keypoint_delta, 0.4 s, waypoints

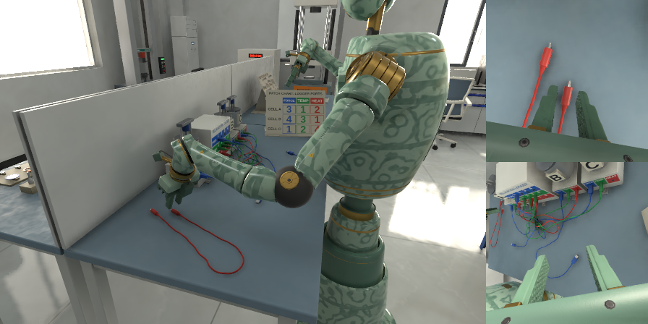R 231 186 1425, -51 75 -42, 1 49 87, 50. L -209 454 732, -31 91 28, 65 -1 76, 25. Base. Camera 499, 0 40 92, 100 -1 0

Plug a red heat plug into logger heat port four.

R500500500 L502530503502502496502502496 B500500500
